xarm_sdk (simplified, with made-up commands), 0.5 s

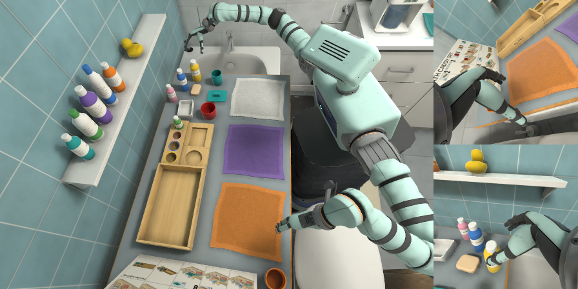R 610 -492 964, 35 58 -74, 86 -51 0, 72, tips 13 -3 105, 18 82 105, 4 81 106. L 415 376 943, 0 0 -100, -100 0 0, 81, tips 13 10 103, 18 -89 104, 3 -89 105. Base. Camera 588 478 1693, 1 -50 -86, -98 18 -11
right.set_servo_cartesian([610.1, -491.9, 963.7, 179.9, -42.5, 59.1])
right.set_gripper_position(763)
right.move_thumb(13.0, -3.3, 104.9)
right.move_index(18.2, 82.0, 105.4)
right.move_middle(3.6, 81.4, 105.5)
left.set_servo_cartesian([415.1, 376.2, 942.9, 179.9, -0.1, -90.1])
left.set_gripper_position(850)
left.move_thumb(12.7, 10.3, 103.3)
left.move_index(17.8, -89.0, 104.3)
left.move_middle(3.4, -89.5, 105.3)
base.move(0.0, 0.0, 0.0)

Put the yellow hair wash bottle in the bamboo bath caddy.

right.set_servo_cartesian([610.3, -492.4, 927.1, 179.9, -42.3, 59.1])
right.move_thumb(13.1, -3.2, 104.9)
right.move_middle(3.7, 81.6, 105.5)
left.set_servo_cartesian([415.0, 376.2, 943.0, 179.9, -0.1, -90.0])
